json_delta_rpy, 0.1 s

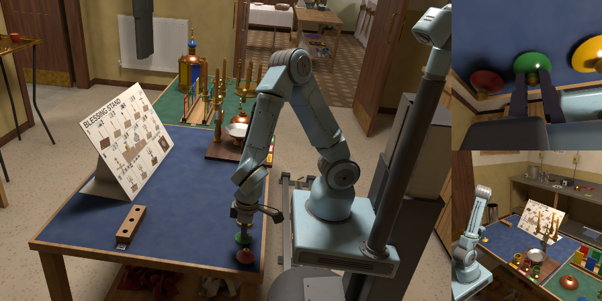R 347 277 36, 0 0 -100, 0 -100 0, 15. Base. Camera 331 1065 731, 9 -87 -48, -99 -14 6

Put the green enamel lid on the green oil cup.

{"arm": {"grip": 0.11}}
